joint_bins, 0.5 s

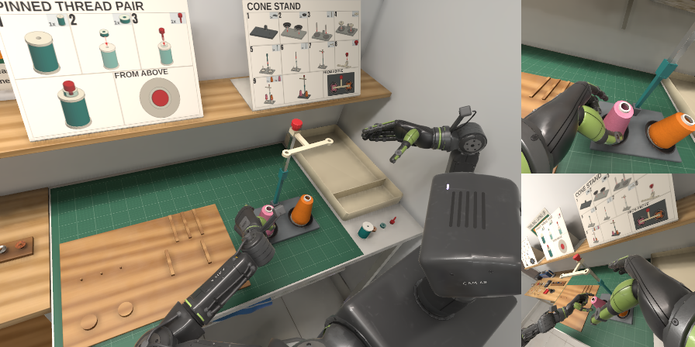R joints 26 51 37 126 98 -93 72, 358 -284 1183, 16 89 -42, 98 -18 0, 96, tips 15 -12 123, 21 106 124, 4 106 125, -13 107 122, -28 104 102. L joints 49 37 -68 125 18 -64 113, 462 -7 911, 17 -72 -67, -97 -23 -1, 49, tips 15 -3 125, 16 -90 126, 7 -43 74, -10 -40 66, -22 -39 60. Torso joints 379. Base. Camera 43 415 1681, 53 -48 -70, -56 -81 14

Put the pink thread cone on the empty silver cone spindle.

128 128 128 128 128 128 128 255 128 128 128 128 128 128 128 128 128 128 128 128 128 128 128 190 122 144 144 198 53 116 129 128 128 128 128 128 128 128 128 128 128 128 128 128 128 128 128 128 128 128
